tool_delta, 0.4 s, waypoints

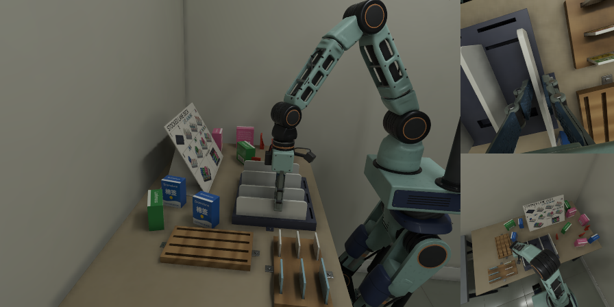R 161 503 915, -1 100 0, -12 0 -99, 20. Base. Camera 570, 1 35 94, 100 -2 0

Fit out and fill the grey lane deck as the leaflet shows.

R501503469500500502500 B500500500
